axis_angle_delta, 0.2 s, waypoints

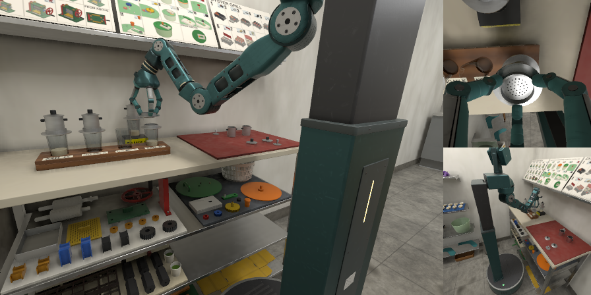R 544 262 172, 0 0 -100, -57 -82 1, 52, tips 0 -34 152, 30 17 152, -31 18 152. Base. Camera -342 496 266, 80 -54 -26, -55 -84 3

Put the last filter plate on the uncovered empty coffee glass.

position: 0.2 5.3 0.6; rotation: 0.23 -0.14 0.96 1.8; gripper: 3.7; thumb: 0.0 1.1 -0.3; index: -1.4 -0.7 -0.5; middle: 1.4 -0.8 -0.5
base: 0.0 0.0 0.0
